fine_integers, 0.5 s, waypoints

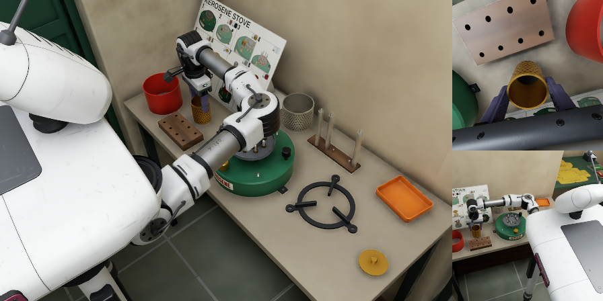R 618 417 873, 0 0 -100, 3 100 0, 61. Base. Camera 152 -546 1773, 34 59 -73, 82 -56 -8
61794,41712,87298,492,31402,14,6113,0,0,0

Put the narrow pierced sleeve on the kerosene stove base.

62063,35521,93456,483,31389,32,5333,-20,20,2
